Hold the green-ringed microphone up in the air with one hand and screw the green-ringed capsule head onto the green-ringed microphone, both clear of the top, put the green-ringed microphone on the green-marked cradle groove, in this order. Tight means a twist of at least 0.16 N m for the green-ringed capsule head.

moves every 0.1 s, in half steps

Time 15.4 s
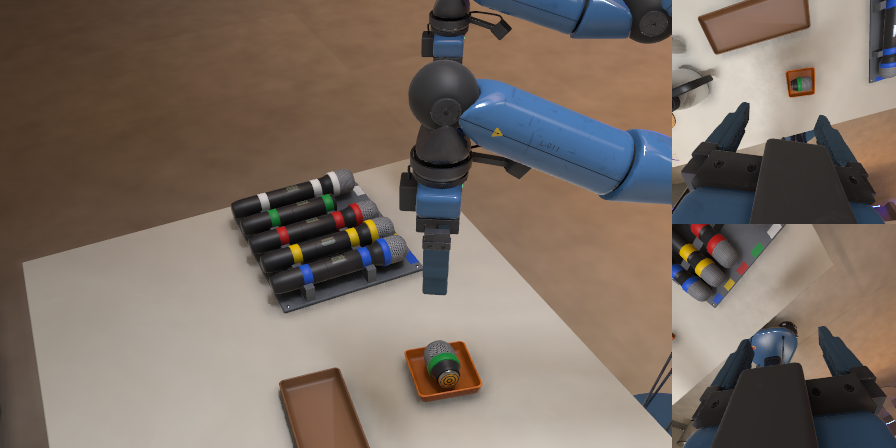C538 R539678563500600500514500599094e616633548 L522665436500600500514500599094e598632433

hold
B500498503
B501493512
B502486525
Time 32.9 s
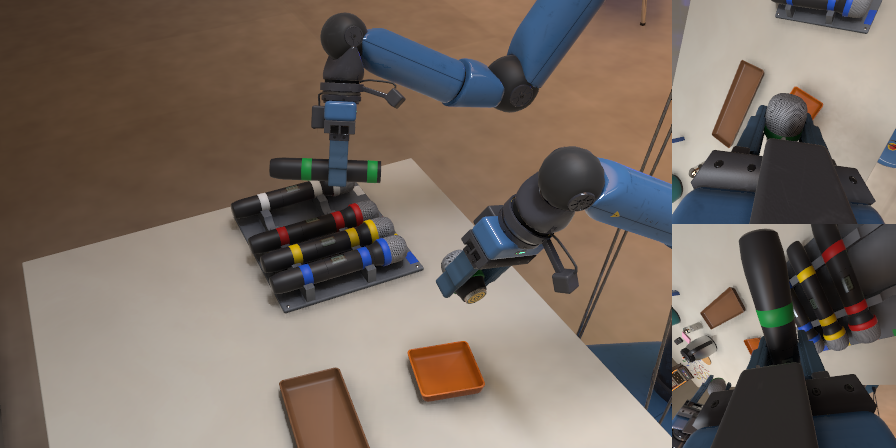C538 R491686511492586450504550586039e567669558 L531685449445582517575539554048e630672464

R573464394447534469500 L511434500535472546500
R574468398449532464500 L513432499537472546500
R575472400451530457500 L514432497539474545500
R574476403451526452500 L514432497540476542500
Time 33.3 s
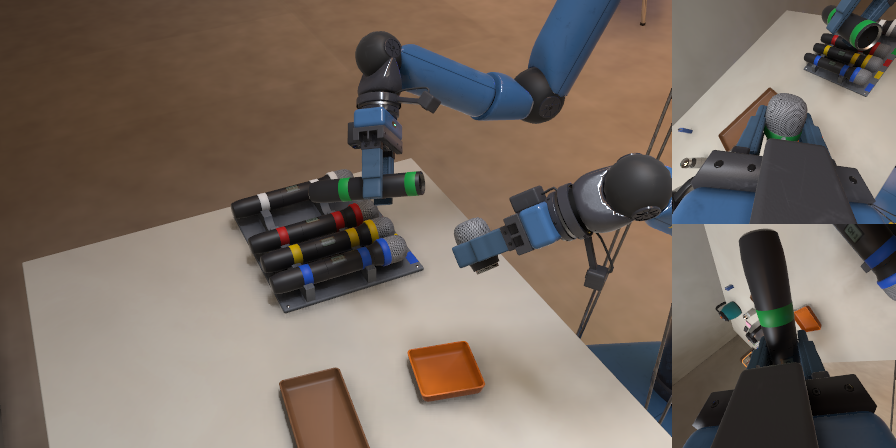C538 R505681492495567426534571562039e579674558 L533672449420557521550541576048e645678466

R569478407454522449500 L514432497542476542500
R566480410458520448500 L516432496543478543500
R565482413461518444500 L517432495543480543500
R566482416464516441500 L519432495544482541500
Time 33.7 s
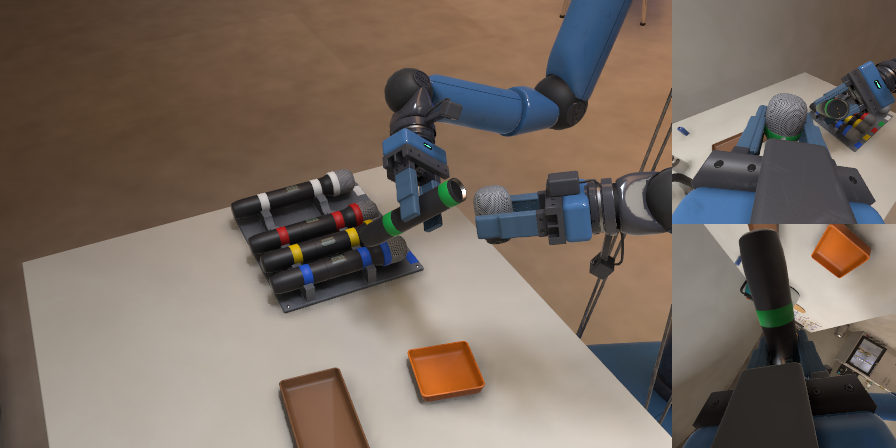C538 R522676469503537407573562527038e589678558 L536656448403517517521523595048e657681471

R565480419465512438500 L519430495544486541500
R562480422468508440500 L520430496540488536500
R553484432472506444500 L513438506526492522500
R542488443479504452500 L501450514
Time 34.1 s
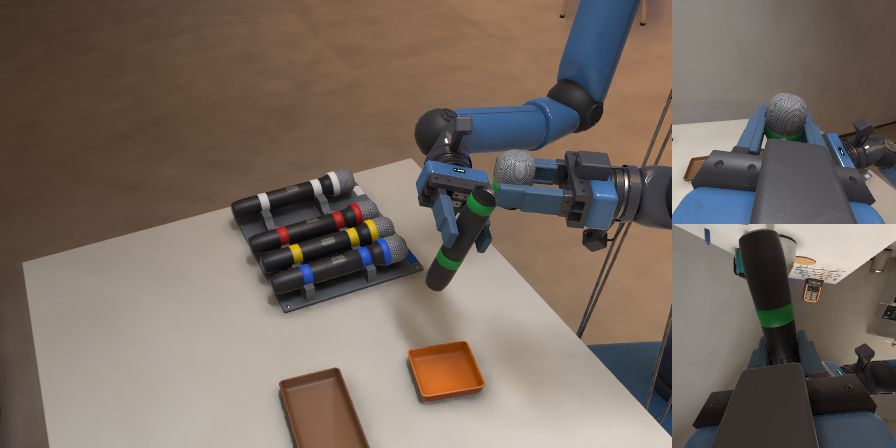C538 R535672452507512401595529511038e594679557 L540641447401489509509499600048e663681475

R531490458484502463500 L488480520
R521494470490500474500 L480508521
R511498485494500485500 L485512512
L495504504
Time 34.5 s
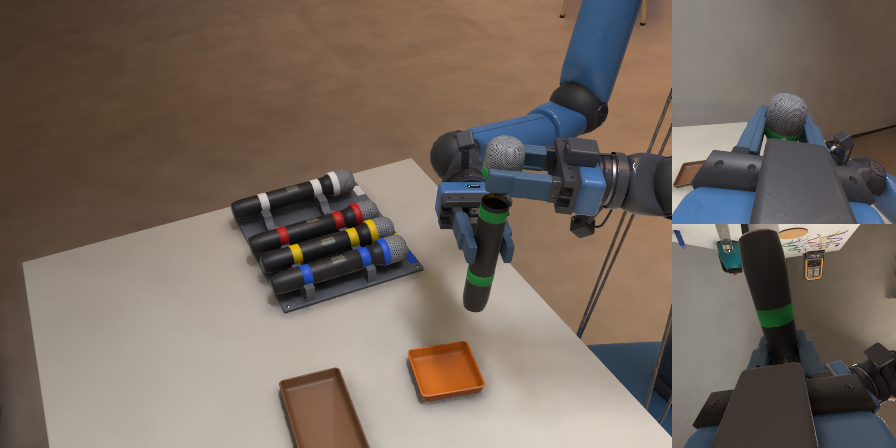C538 R540670445508502400599509508038e596679555 L537640451401488509509498600048e662681474

hold
hold
hold
hold
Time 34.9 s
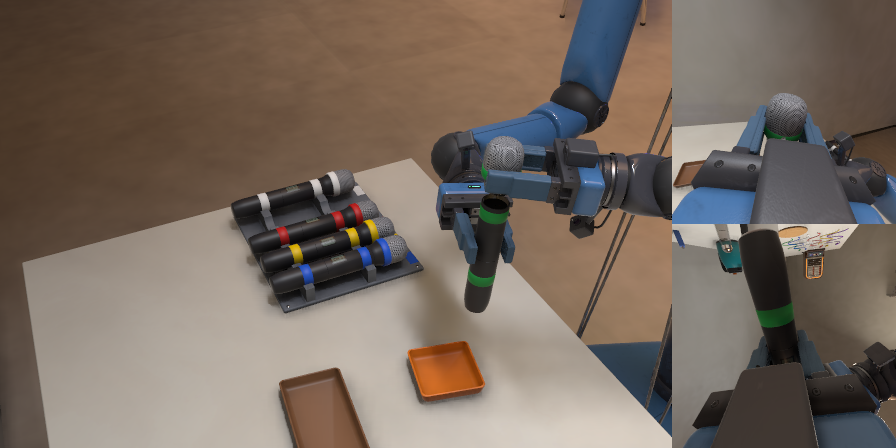C538 R540670445508501400599509508039e596679555 L537640451401488509509498600048e661681474

L501508502498500501500
L501518502496500501500
L501520502496500501500
L501514502
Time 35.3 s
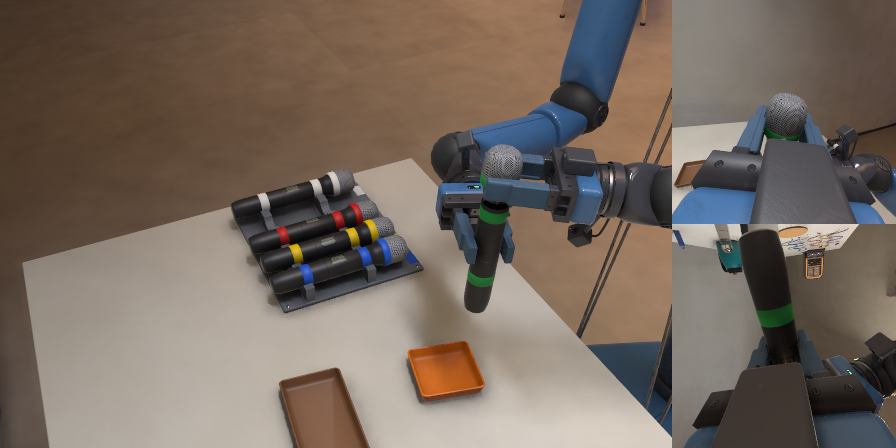C538 R540670445508501400599509508039e596679555 L537643451401488509509501600048e663681475

L501512502
L500510500
L500508500
L500506500
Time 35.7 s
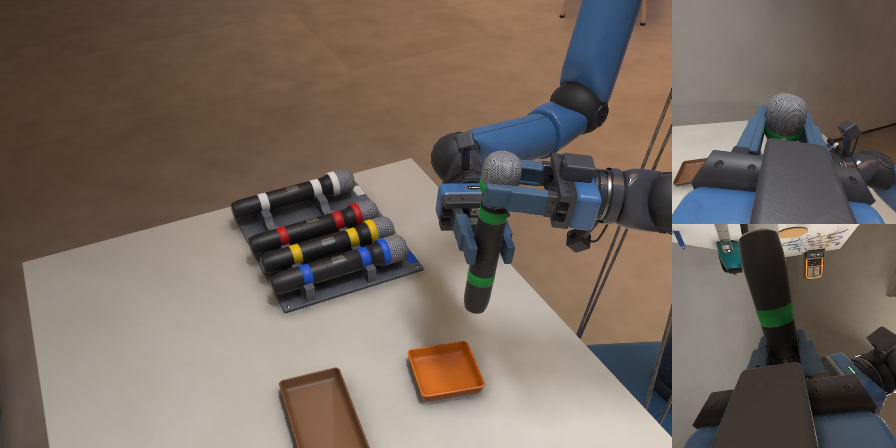C538 R540671445508502400599509508038e596679555 L537645451401488509509500600048e664681475

R503496501500494500500 L501506502498502501500
R504494500500488500500 L501504502498504501500
R504494500503480501500 L498504501499508498500
R505496502503472501500 L499504503499512498500
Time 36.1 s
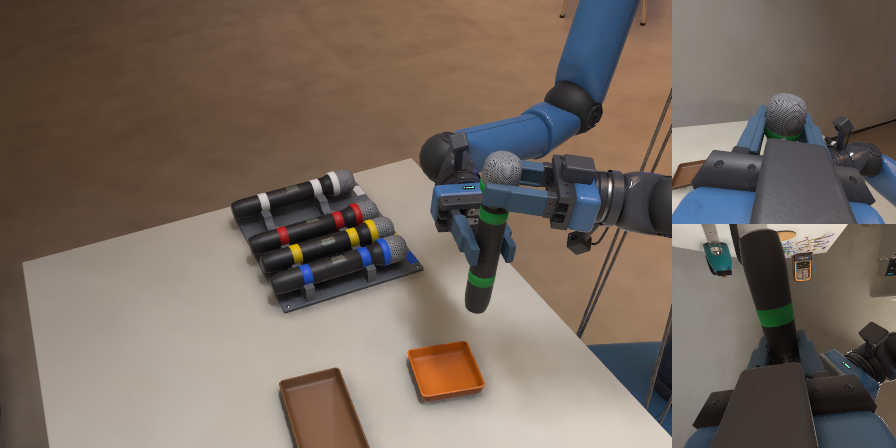C538 R541671445520503402598509520038e592678553 L537645452402487514514501599048e663681475

R507496502503466501500 L499506503497514499500
R507496502503464501500 L501506502497514499500
R507496502503464501500 L501504502497514499500
R508494503502466499500 L501504504497514499500
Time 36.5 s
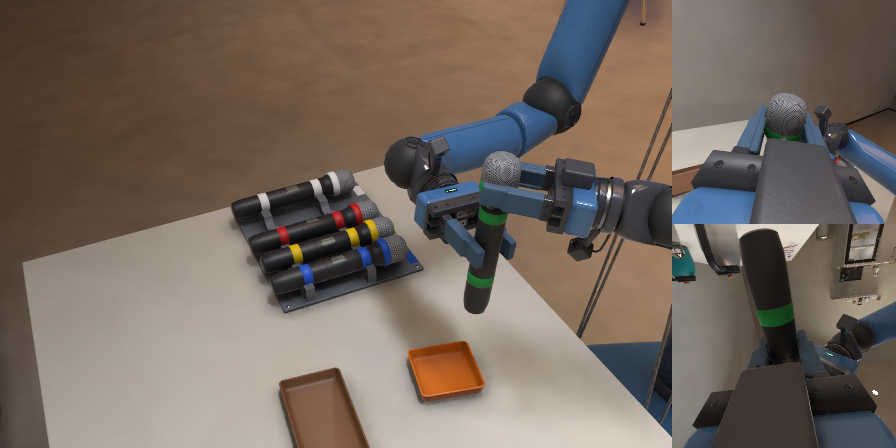C538 R542671446545505411589508545038e581673546 L537645452404487524524502597048e660681473

R508494503504470499500 L501504504499512498500
R506496504503476501500 L501504502499510498500
R503496503501486502500 L501498502
R503496501500494500500 L503492501
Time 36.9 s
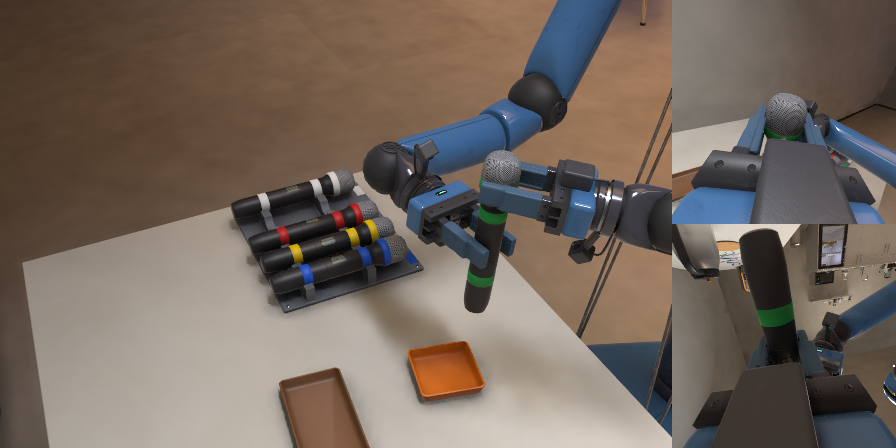C538 R543670446558506419581508558038e574668541 L537645452405488529529502596048e658681472

L503492501
L503494501500502500500
hold
L500496500
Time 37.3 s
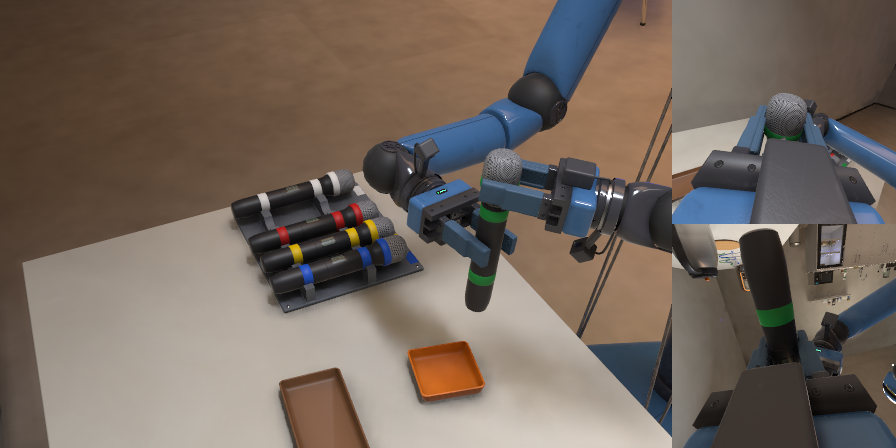C538 R543670446558506419581508558038e574668541 L537645452405488530530503595048e658681471

hold
R501500502
R501498502 L503498501498500501516
hold
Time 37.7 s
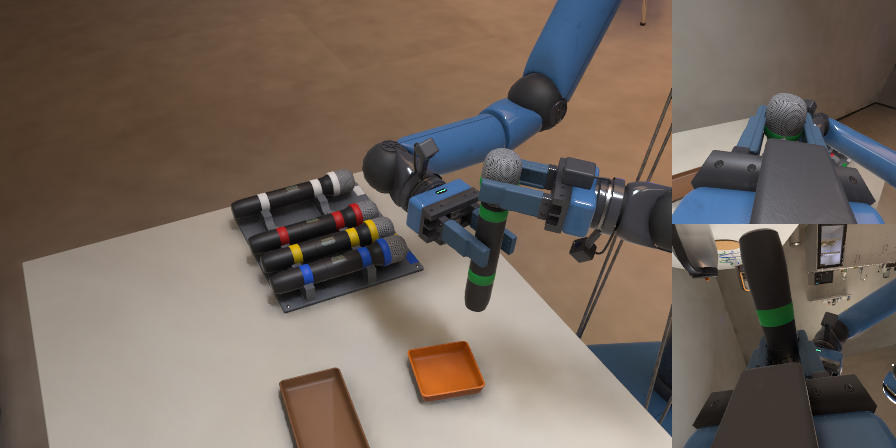C538 R543670446558506419581508558038e574668541 L537644452405489530530503595048e658681471

hold
R500498500
hold
L500500500500502500500
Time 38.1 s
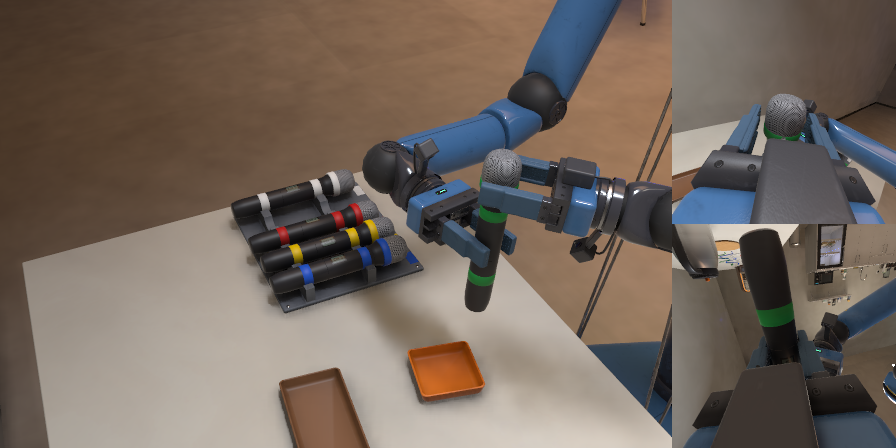C538 R543670446558506419581507558038e574668541 L537644452405488530530503595064e658681471

R501496502499502503500
R493498503501502513500 L501502502497500493500
R483498505504500522500 L501502502492498486500
R472496505506500532500 L499504503488498479500
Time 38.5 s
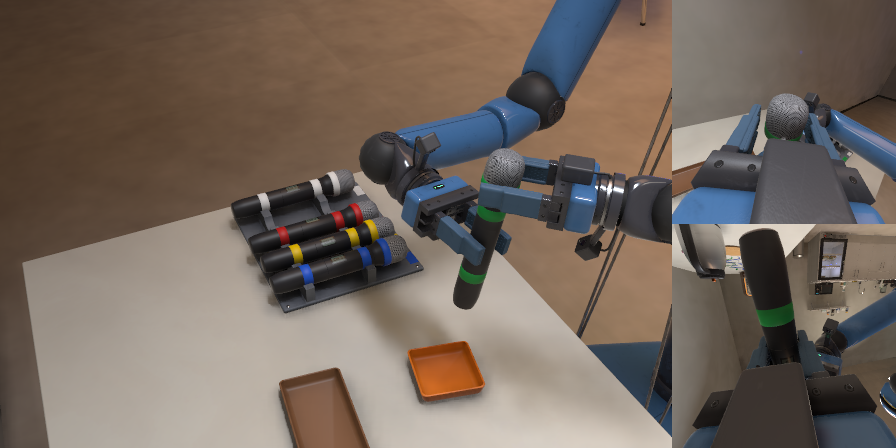C538 R541670447556515419580516558038e573668541 L537645452405497530530505595064e657681471

R465494505507500540500 L498506501486496475500
R466492507506500543500 L498506501485496474500
R466488507506502543500 L500508500485496474500
R468484506507502545500 L502506499485494474500
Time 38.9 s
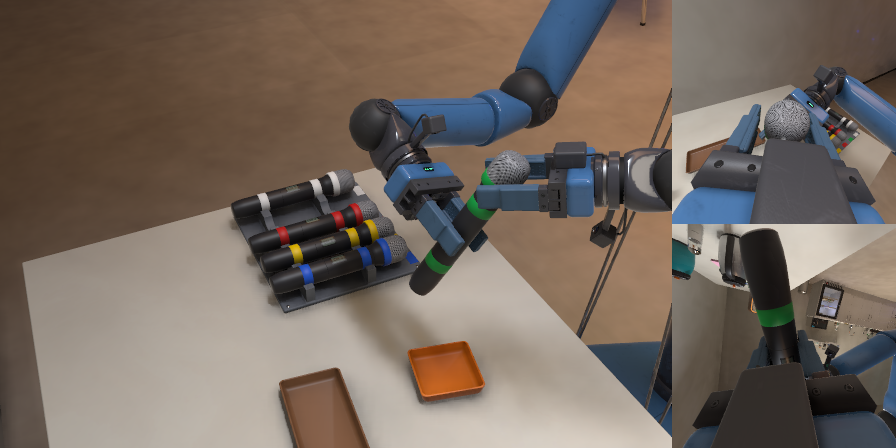C538 R533668448547536419571538559038e569665540 L537647452405519526528509595064e652680469

R470482505509500544500 L502506499485492474500
R470478505508500542500 L502506499487492473500
R472476505506502543500 L501506497489492472500
R476478505506502538500 L501504497491492476500
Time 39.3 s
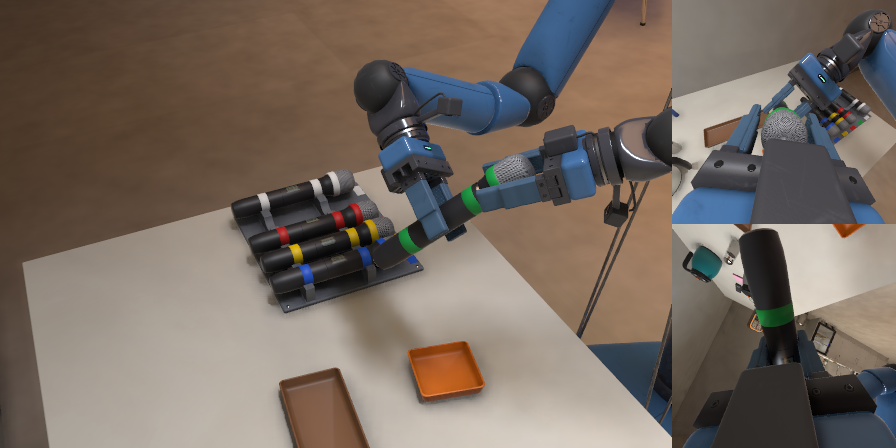C538 R527665449533552421558555561038e568664538 L537648452409538519525512596064e646678467

R483480505505500530500 L504504499492494480500
R486484503502500523500 L504504499493496483500
R493486503502500516500 L502500499496496489500
R496492501501500508500 L501500502498498494500
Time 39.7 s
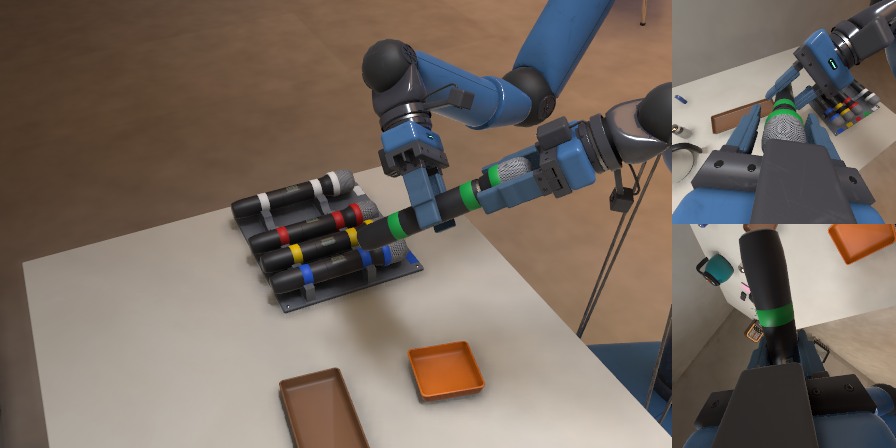C538 R523661449522560423546563563038e568663537 L537649451414550513523514596064e640676466

hold
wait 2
L503498501500500500472
L504498500
L504498500
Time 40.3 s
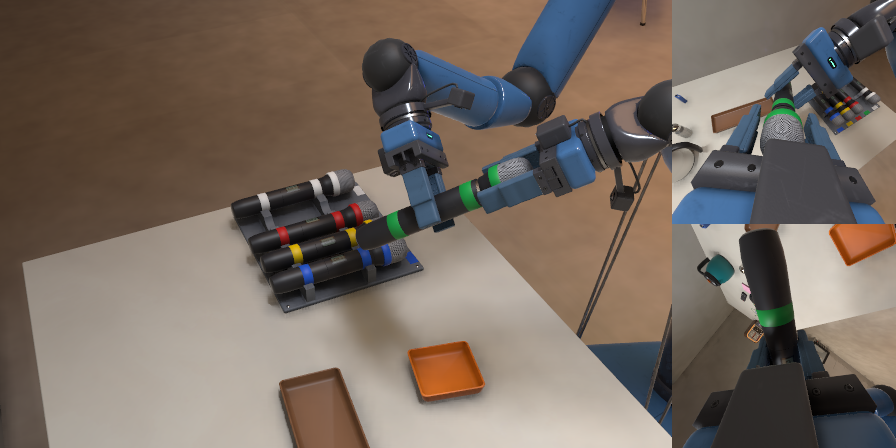C538 R523661449522560423546563563038e567663537 L538649451414550513523514596064e640676466

hold
hold
hold
hold
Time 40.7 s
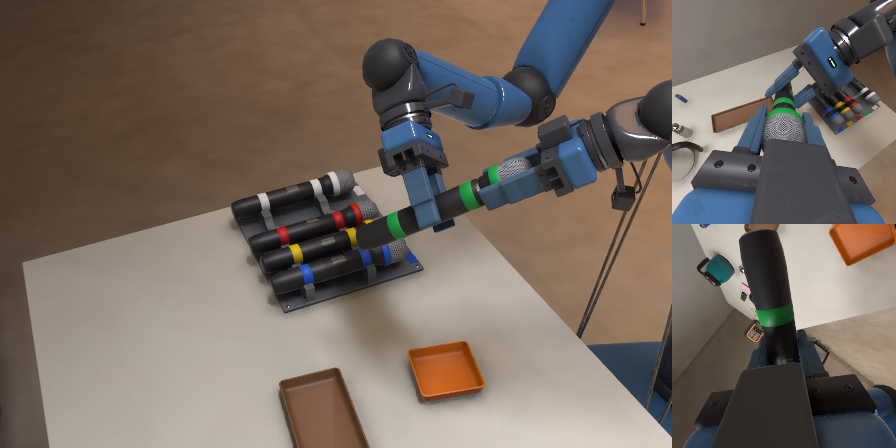C538 R523661449522560423546563563038e567663537 L538649451414550513523514596047e640676466

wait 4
L503498501
hold
hold
L501498502462522506500
L501498502423544513500
L501498502411552513500
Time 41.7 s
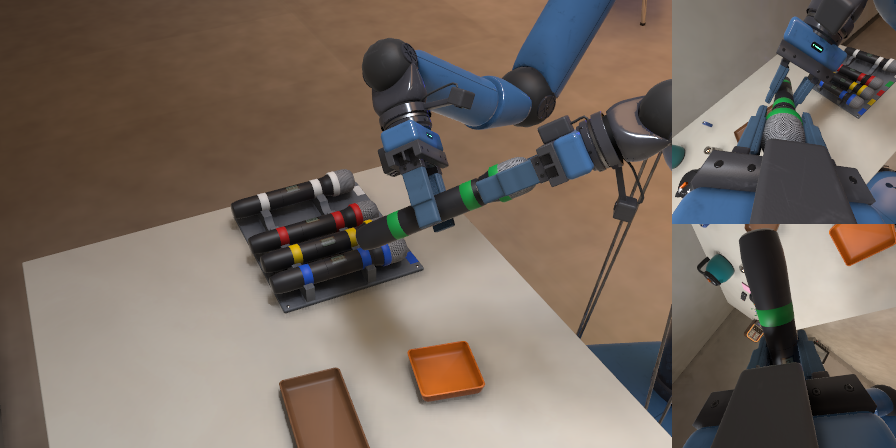C538 R523661449522560423546563563038e567663537 L538649451414550512536541583047e640676466

L503498501411552513500
L503498501411554513500
L501498502415552514500
L501498502435538510500
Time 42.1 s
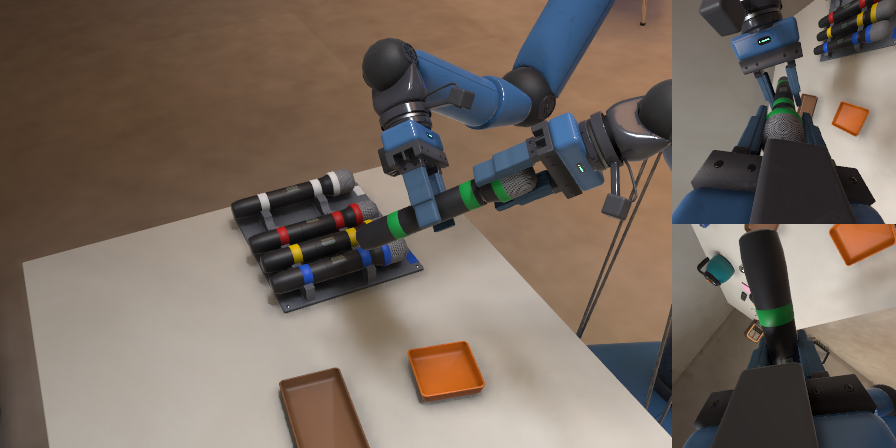C538 R523661450522560423546563563038e568663537 L538649451414550513552584515047e640676466

L503498501460524507500
L503500501470520505500
L503500501470518505500
L503498501470518505500
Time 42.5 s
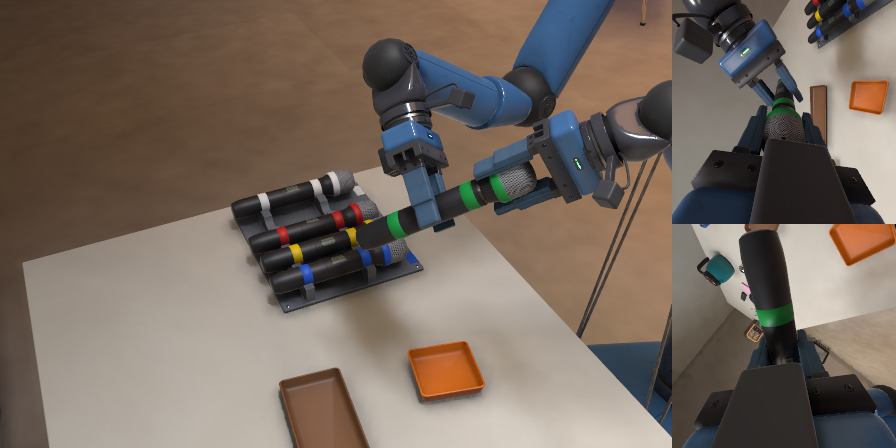C538 R523661449522560423546563563038e568663537 L538649451414550513549587489047e640676466

L501498502467520504500
L501498502447532508500
L501498502427544511500
L503498501438538511500
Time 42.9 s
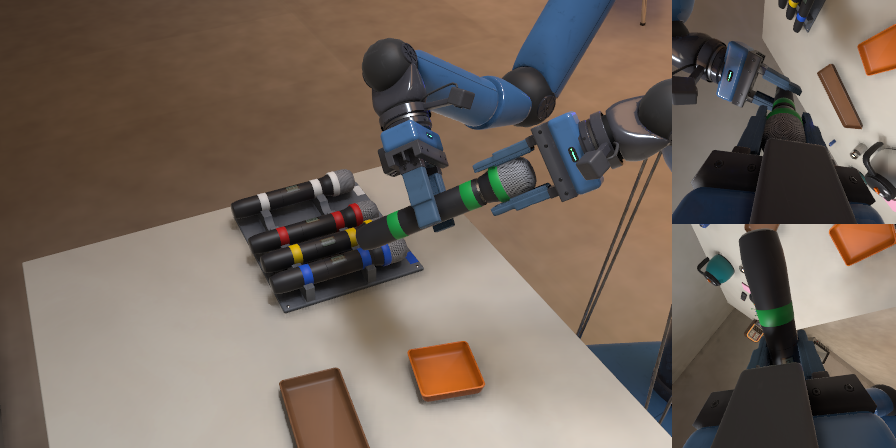C538 R523661450522560423546563563038e568663537 L538649451414550513534572440047e640676466

L503500501460524507500
L503500501470518505500
L503498501470518505500
L501498502470518505500
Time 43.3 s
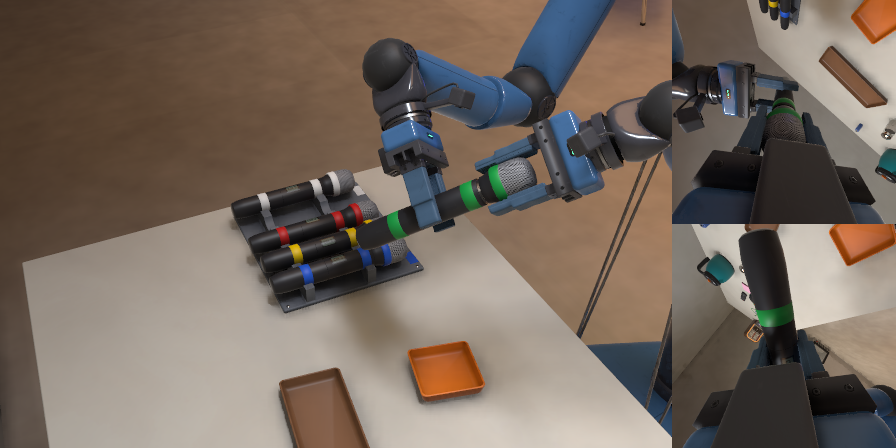C538 R523661449522560423546563563038e568663537 L538649451414550513521556420047e640676466

L501498502474516504511
L501498502482512503500
L503498501492506501500
L503498501496504501500
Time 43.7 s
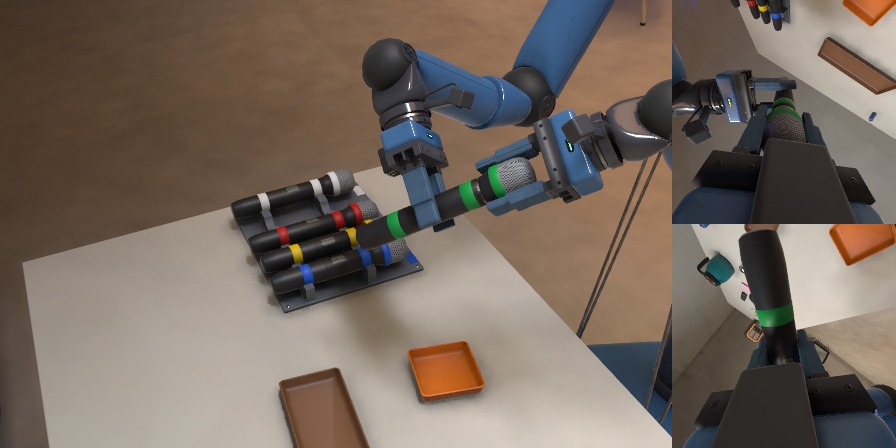C538 R523661449522560423546563563038e568663537 L538649452414550513514546412054e640676466

L501498502500500500500
L500500500
hold
hold
hold
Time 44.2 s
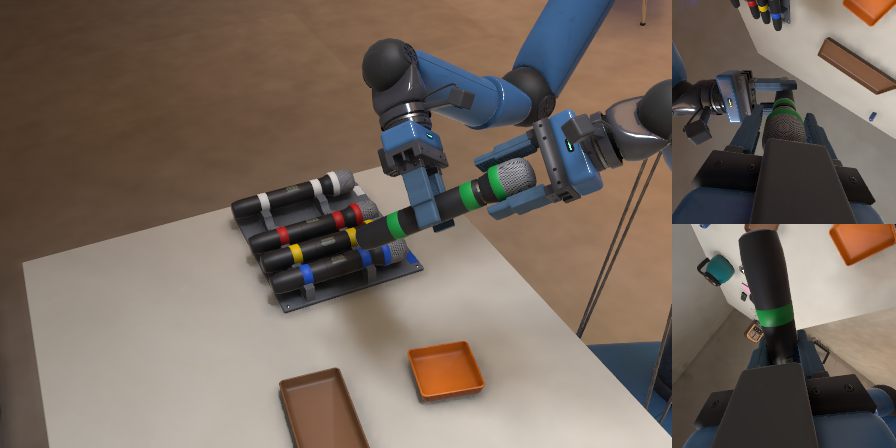C538 R523661449522560423546563563038e567663537 L538649452414550513514546413058e640676466

L502498499541476495500
L502498499579454488500
L501500502591446486500
L501500502594446487500
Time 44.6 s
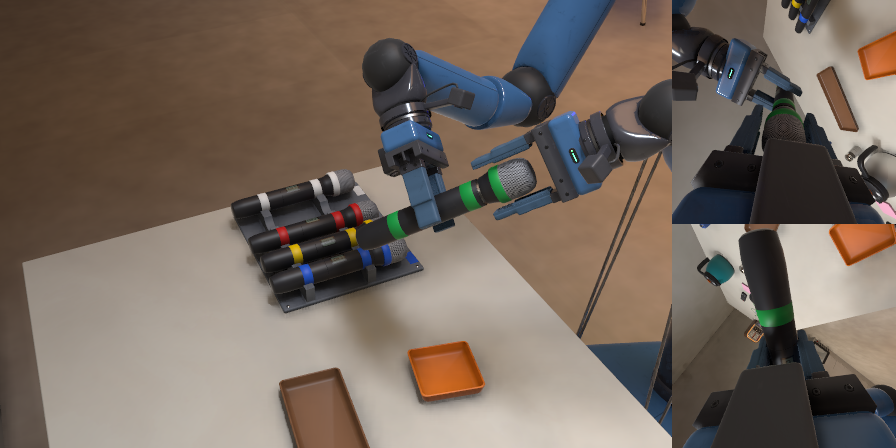C538 R523661449522560423546563563038e567663537 L538649451414550512538578450058e640676466

L501498502594446487500
L502498499593446485500
L500498500593446485500
L500500500594446487500
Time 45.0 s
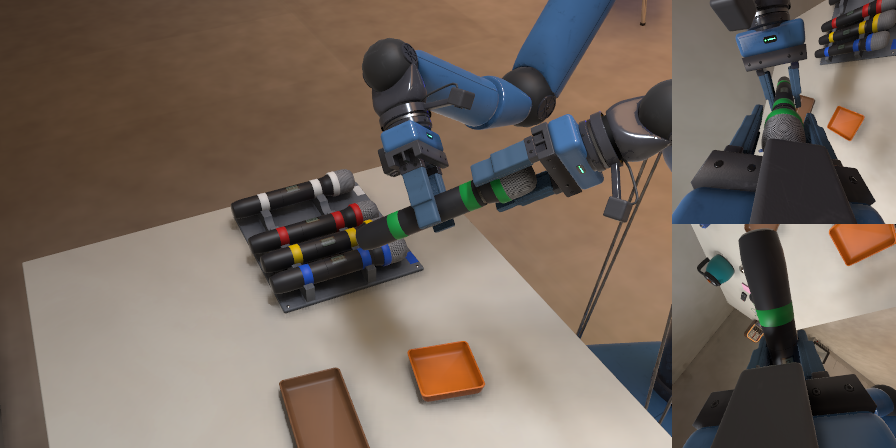C538 R523661449522560423546563563038e567663537 L538649451414550513551577539058e640676466

L501500502594444487500
L503498501593446485500
L503498501593446485500
R501496502 L500498500594446487500
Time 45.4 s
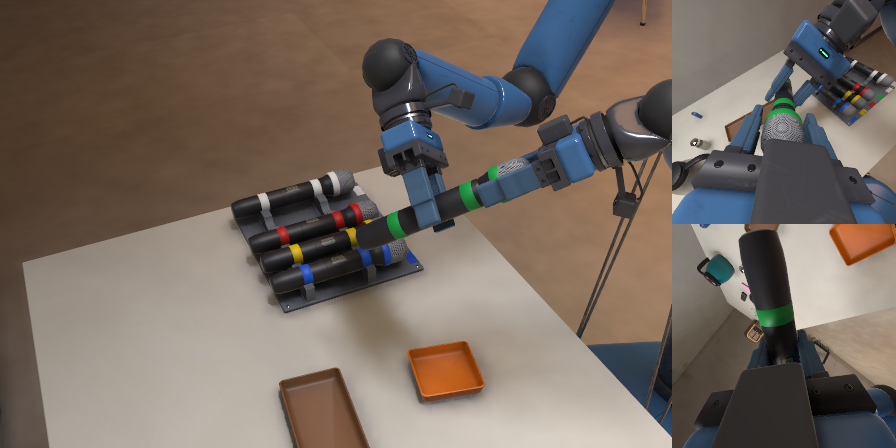C538 R523661449522560423546563563038e567663537 L538649451414550513531531590058e640676466

L500500500594446487500
L502500499593446485500
L503498501593446485500
L501498502594446487500
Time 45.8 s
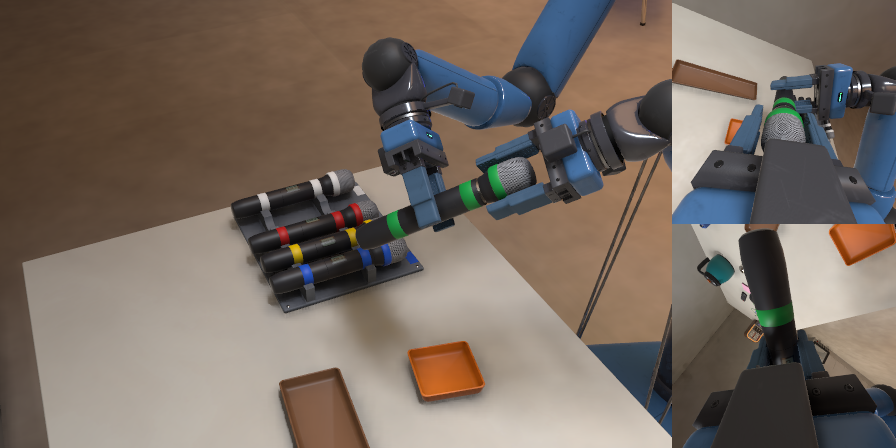C538 R523661449522560423546563563038e567663537 L538649451414550513486453587058e640676466

L501500502594446487500
L500500500593446485500
L500498500593446485500
L500498500594444487500
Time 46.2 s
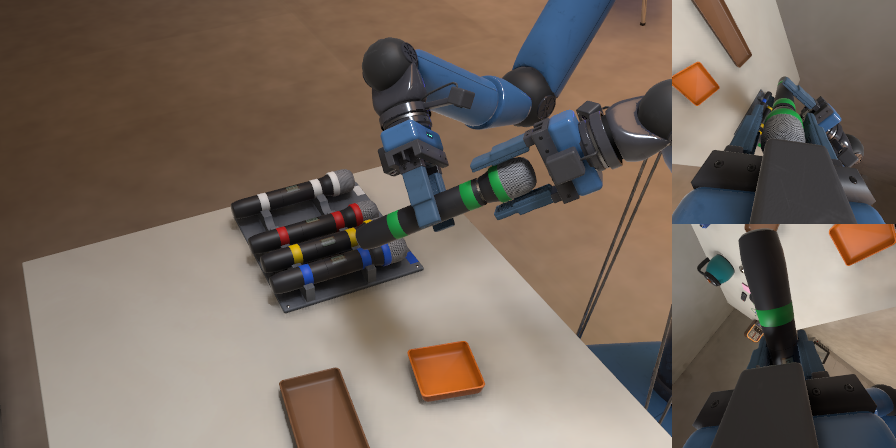C538 R523661450522560423546563563038e567663537 L538649451414550513454415524058e640676466

L503498501594444487500
L503498501594446487500
L503500501594446487500
L500500500593446485500
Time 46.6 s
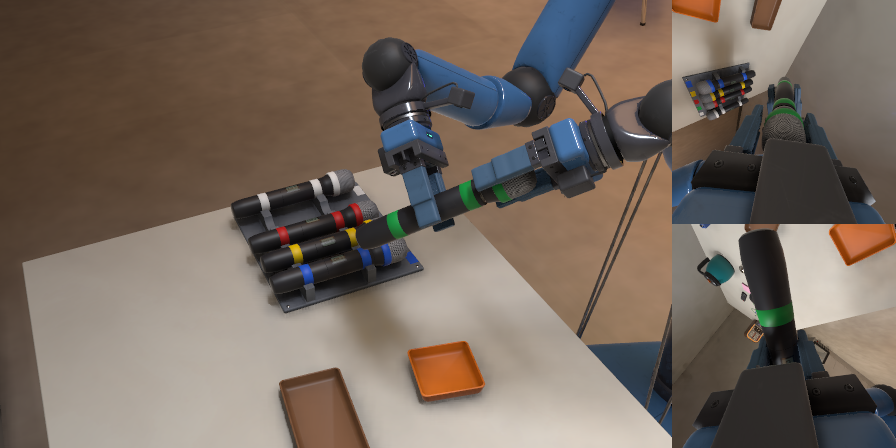C538 R523661450522560423546563563038e567663537 L538649452414550513452432445058e640676466

L500498500593446485500
L500498500594446487500
L503500501594446487500
L503500501587448487478
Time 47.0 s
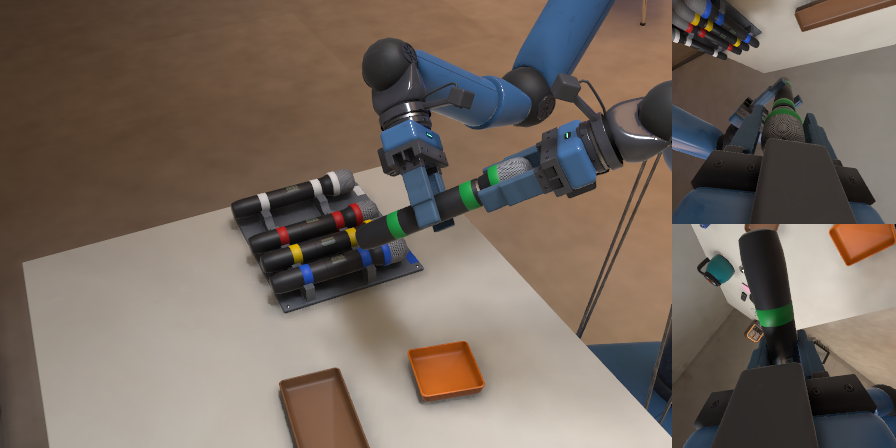C538 R523661449522560423546563563038e567663537 L538649451414550513481493402058e640676466

L501498502558464490500
L501498502526484496500
L500498500508496499500
hold
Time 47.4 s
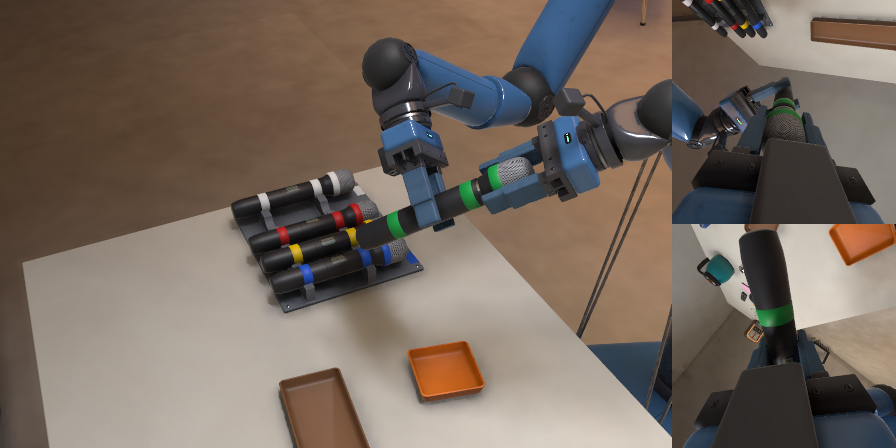C538 R523661450522560423546563563038e567663537 L538649452414550513493513401047e640676466

L500500500500500500500
L503500501
hold
hold
hold
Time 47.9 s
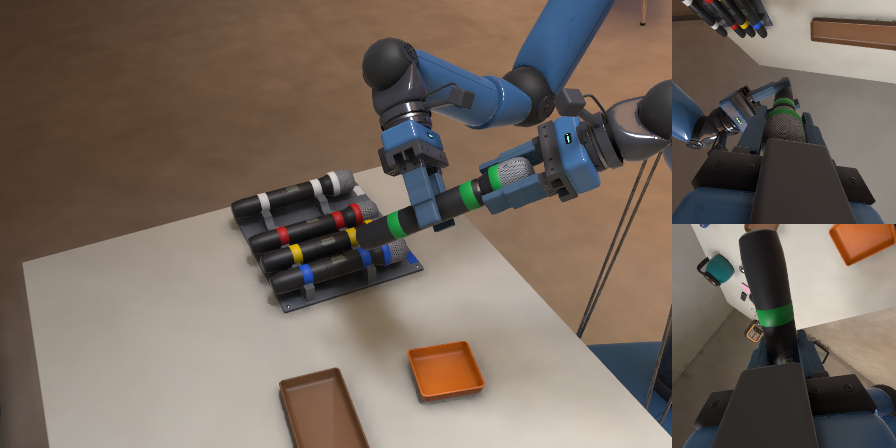C538 R523661450522560423546563563038e567663537 L538649451414550513493513401047e640676466

L500498500464522506500
L500498500427544511500
L501500502413550513500
L501500502413550513500
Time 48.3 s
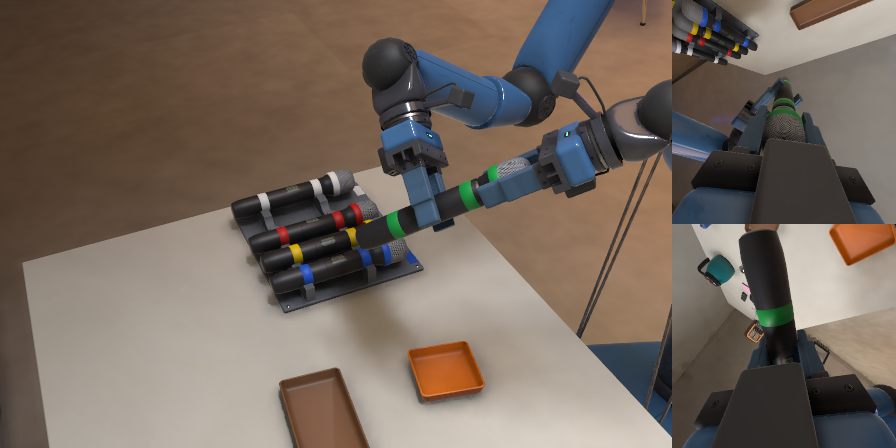C538 R523661450522560423546563563038e567663537 L538649451414550512469469410047e640676466

L501498502413552513500
L502498499413552513500
L502500499413552513500
L501500502413552513500
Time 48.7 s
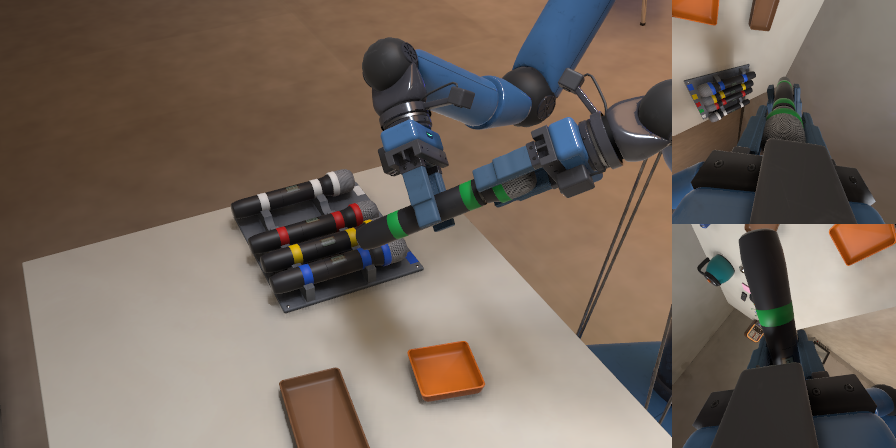C538 R523661450522560423546563563038e567663537 L538649451414550513450425457047e640676466

L501500502413552513500
L501500502413552513500
L501500502413552513500
L503498501413552513500
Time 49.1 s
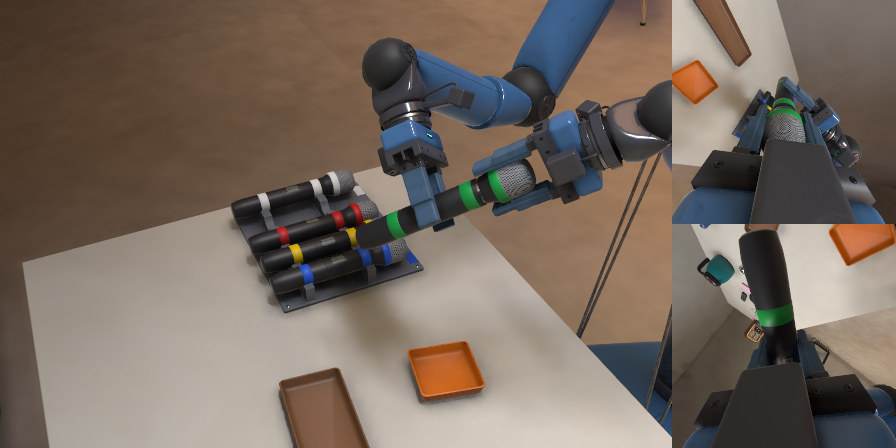C538 R523661450522560423546563563038e567663537 L538649452414550513459419541047e640676466

L503498501411552513500
L500500500411550513500
L500500500413550513500
L500498500413550513500
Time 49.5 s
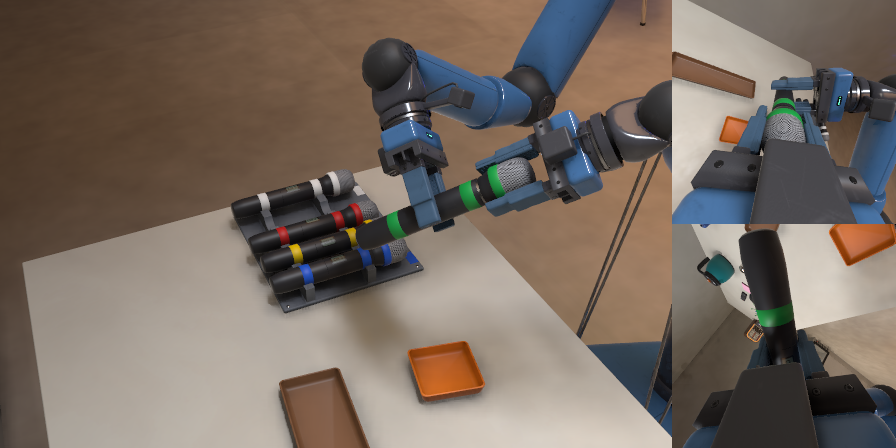C538 R523661450522560423546563563038e567663537 L538649451414550513492463593047e640676466

L501498502413550513500
L501498502411552513500
L501500502411552513500
L502500499413552513500
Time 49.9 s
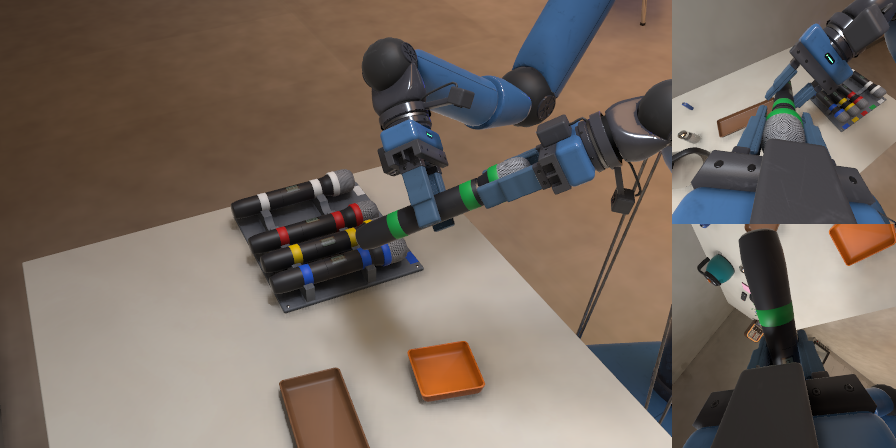C538 R523661450522560423546563563038e567663537 L538649452414550513530529591047e640676466

L502500499413550513500
L501498502413550513500
R501498502 L501498502413550513500
L501498502413552513500
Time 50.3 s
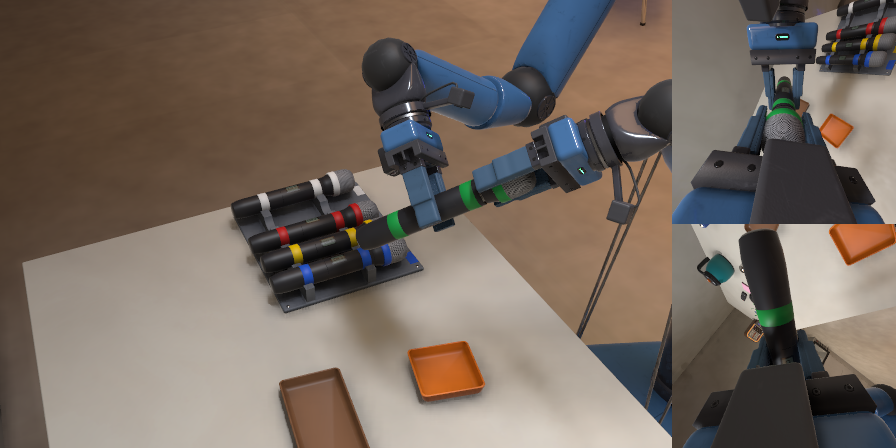C538 R523661450522560423546563563038e567663537 L538649452414550512551578537047e640676466

L500500500413552513500
L502500499411552513500
L502500499411552513500
L503498501413550513500
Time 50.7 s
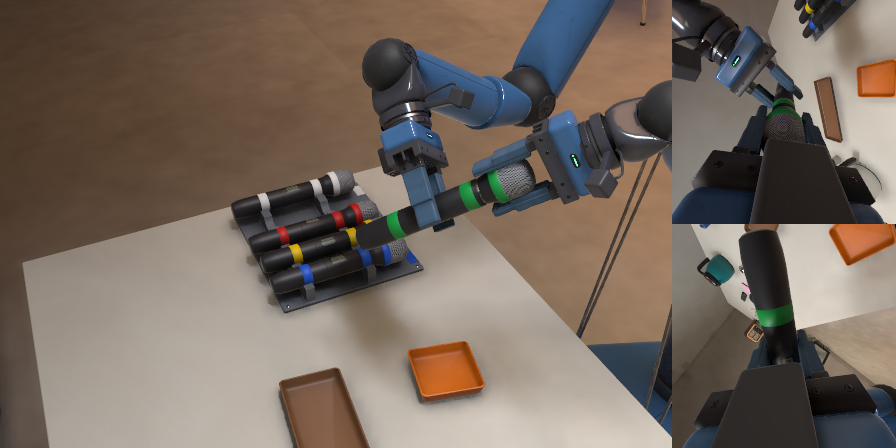C538 R523661450522560423546563563038e568663537 L538649451414550513542582461047e640676466

L501498502413550513500
L501498502417548513511
L500498500445532508500
hold
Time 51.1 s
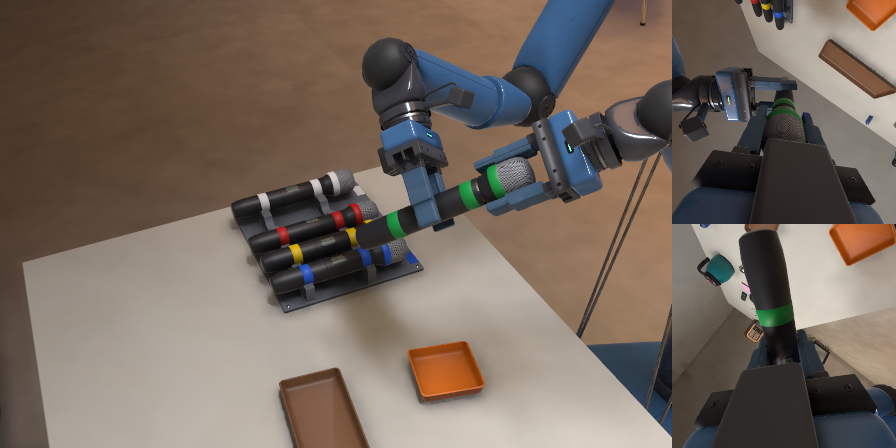C538 R523661450522560423546563563038e567663537 L538649452414550512515548413049e640676466

L502500499530482495500
L503500501573458489500
L503498501589448487500
L500498500594446487500
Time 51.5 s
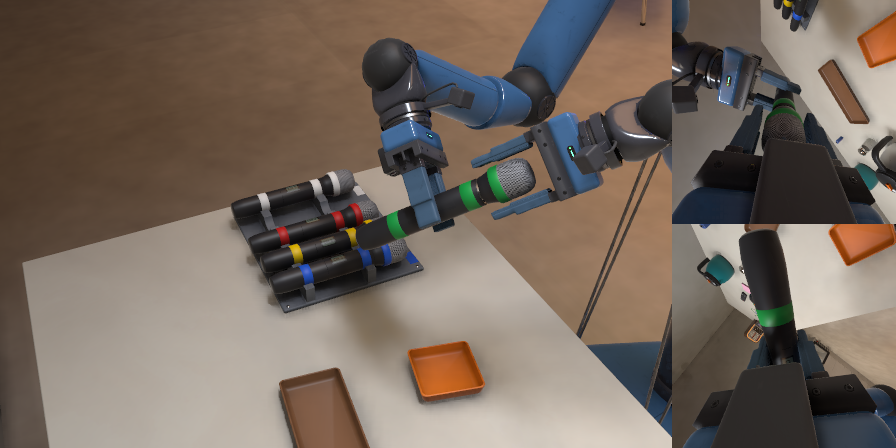C538 R523661450522560423546563563038e567663537 L538649452414550513537576447058e640676466

L500498500594446487500
L501500502593446485500
L503500501593446485500
L501500502594446487500
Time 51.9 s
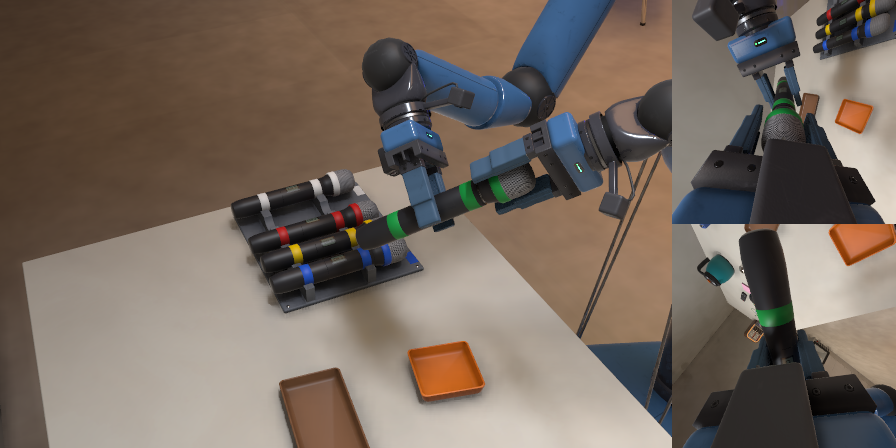C538 R523661450522560423546563563038e567663537 L538649452414550513552582526058e640676466

L500498500594444487500
L500498500593446485500
L503498501593446485500
L503500501593446485500
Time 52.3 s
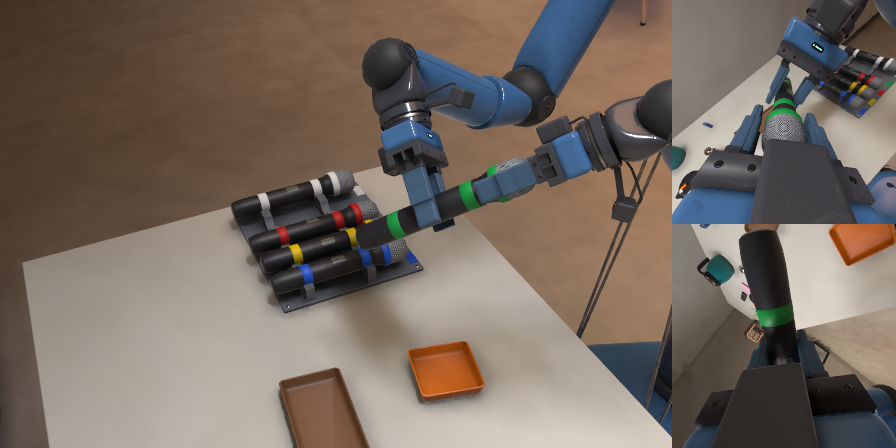C538 R523661450522560423546563563038e567663537 L538649451414550513537542583058e640676466

L501500502594446487500
L500498500594446487500
L502498499594446487500
L502500499593446485500
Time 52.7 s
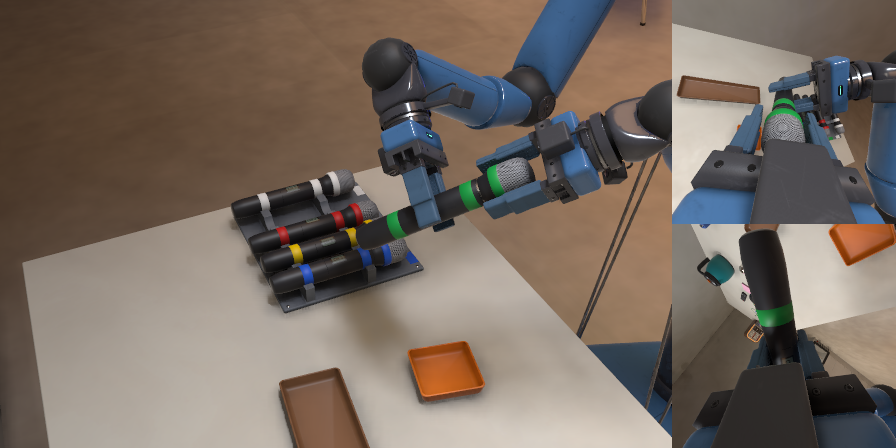C538 R523661450522560423546563563038e567663537 L538649452414550513498472596058e640676466

L501500502593446485500
L501498502594446487500
L501498502594446487500
L502498499593446485500
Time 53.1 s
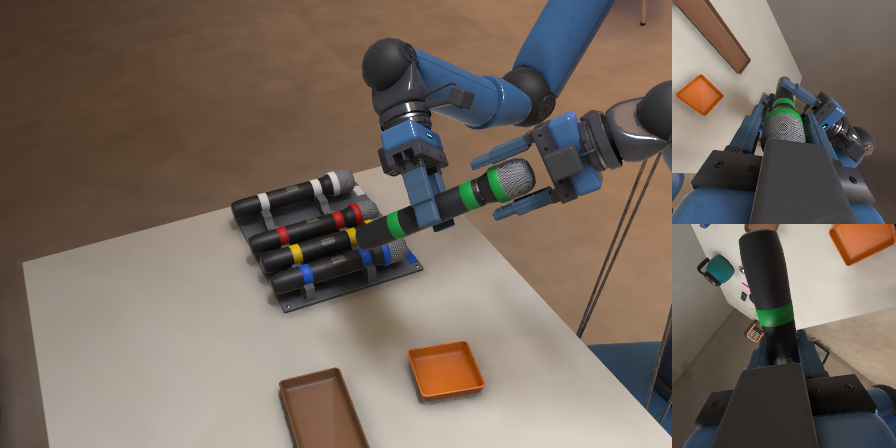C538 R523661450522560423546563563038e567663537 L538649452414550513458417537058e640676466

L500498500593446485500
L500500500594444487500
L501500502594444487500
L503498501594446487500
